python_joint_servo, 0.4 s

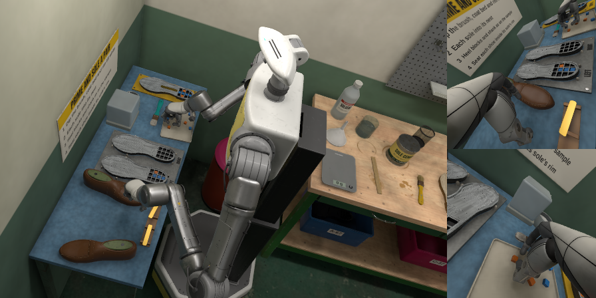R joints -11 53 -46 120 -12 -56 75, 384 -321 23, 0 0 -100, 99 -11 0, 4, tips 17 37 122, 19 66 123, 7 47 80, -11 43 71. L joints -3 44 -44 134 17 -63 20, 393 172 103, -1 0 -100, -77 64 1, 45, tips 12 -9 132, 16 -93 134, 7 -47 80, -11 -43 71. Torso joints 890. Base. Camera 231 931 1439, -6 -64 -76, -95 -18 24
right.servo_j([-0.200, 0.924, -0.805, 2.087, -0.213, -0.970, 1.306])
right.gripper.move(0.004)
right.move_thumb(0.017, 0.037, 0.122)
right.move_index(0.019, 0.066, 0.123)
right.move_middle(0.007, 0.047, 0.080)
right.move_ring(-0.011, 0.043, 0.071)
left.servo_j([-0.045, 0.763, -0.763, 2.347, 0.292, -1.106, 0.341])
left.gripper.move(0.045)
left.move_thumb(0.012, -0.009, 0.132)
left.move_index(0.016, -0.093, 0.134)
left.move_middle(0.007, -0.047, 0.080)
left.move_ring(-0.011, -0.043, 0.071)
torso.move(0.890)
base.move(0.000, 0.000, 0.000)

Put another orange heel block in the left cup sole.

right.servo_j([-0.188, 0.882, -0.810, 2.030, -0.229, -0.956, 1.309])
right.move_thumb(0.018, 0.037, 0.122)
right.move_ring(-0.011, 0.044, 0.070)
left.move_thumb(0.012, -0.008, 0.133)
